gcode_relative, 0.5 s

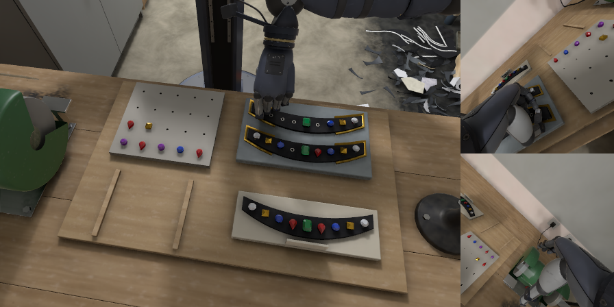R 452 -292 343, 0 0 -100, 100 0 0, 96, tips 15 -12 123, 21 106 124, 4 106 125, -13 107 122, -28 104 102. L 441 100 36, 3 0 -100, -98 17 -3, 2, tips 18 -34 106, 18 -58 108, 6 -45 63, -10 -42 56, -22 -41 51. Camera 863 32 585, -50 0 -87, 0 100 0

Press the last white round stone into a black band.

T2 G91 G1 X0.3 Y0.1 Z-5.0 A0.0 B0.0 C0.0 S0.0
